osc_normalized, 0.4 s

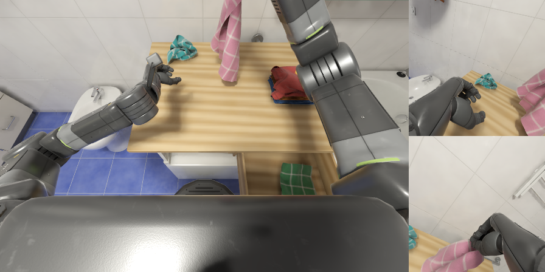R 640 -82 1177, 43 -6 -90, 89 -14 44, 0, tips 14 42 125, 22 49 125, 4 48 126, -13 47 121, -28 49 109. L 486 105 975, 58 -57 -58, -74 -67 -8, 28, tips 15 -25 125, 21 -68 126, 4 -68 125, -12 -68 121, -27 -71 109. Base. Head 0 62. Camera 79 1 1353, 43 0 -90, 0 -100 0

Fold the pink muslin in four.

[-0.094, 0.033, 0.122, -0.006, 0.026, -0.073, 1.00, 0.000, 0.000, 0.000, 0.000, 0.000, 0.000, 0.000, 0.000, 0.000, 0.000, 0.000, 0.000, 0.000, 0.000, 0.000, 0.009, -0.038, 0.005, -0.152, -0.089, 0.163, 0.42, 0.000, 0.000, 0.000, 0.000, 0.000, 0.000, 0.000, 0.000, 0.000, 0.000, 0.000, 0.000, 0.000, 0.000, 0.000, 0.000, 0.000, 0.000, 0.000, 0.000]
